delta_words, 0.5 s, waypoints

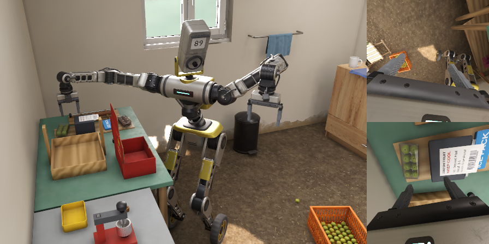R -650 763 1736, 1 100 0, 90 -1 43, 78. L 329 598 1264, 0 100 0, -89 0 46, 110. Base. Camera 909, 0 43 90, 100 1 0

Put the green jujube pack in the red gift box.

R left 74 down 40 away 20 cw 16 tipleft 1 L right 0 B500500500
